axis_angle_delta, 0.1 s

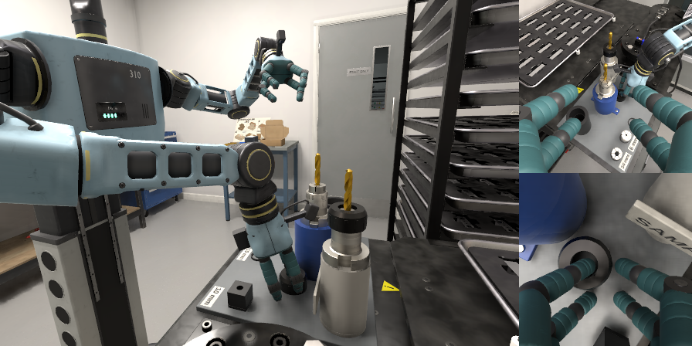R 521 -92 33, 23 13 -97, 50 -87 0, 17, tips 18 -17 131, 19 16 130, -19 16 131, -19 -17 130. L 468 149 367, 44 -70 -56, -85 -53 0, 49, tips 19 32 131, 19 -33 131, -19 -33 131, -19 32 131. Base. Camera 626 -464 325, -35 91 -24, 94 35 -4

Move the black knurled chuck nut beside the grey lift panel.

right position: 0.0 0.0 -0.2; rotation: -0.04 1.00 0.05 0.2; gripper: 2.0; thumb: 0.1 -0.1 0.1; index: 0.0 0.2 0.1; middle: 0.0 0.2 0.1; ring: 0.0 -0.2 0.1
left position: 0.0 0.0 0.0; gripper: 4.9; thumb: 0.0 0.1 0.0; middle: 0.0 0.0 0.0; ring: 0.0 0.0 0.0
base: 0.0 0.0 0.0
